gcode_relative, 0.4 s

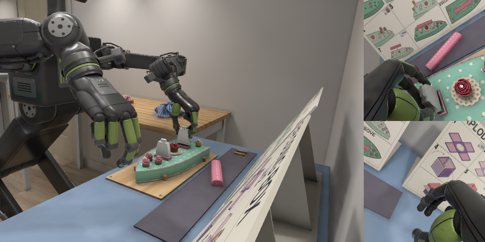R 546 -363 932, -1 0 -100, 98 -19 -1, 29, tips 15 25 124, 24 69 126, 7 69 125, -10 40 66, -21 39 59. L 517 27 871, 0 -5 -100, -100 3 0, 16, tips 14 -27 124, 24 -75 126, 5 -42 120, -10 -42 56, -22 -42 51. Base. Camera 809 -707 1104, -37 90 -24, 92 39 6

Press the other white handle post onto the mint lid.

T1 G91 G1 X0.0 Y0.0 Z0.0 A0.0 B0.0 C0.0 S28.6
T2 G91 G1 X-2.4 Y0.0 Z-10.1 A-1.8 B-0.5 C2.4 S1.2
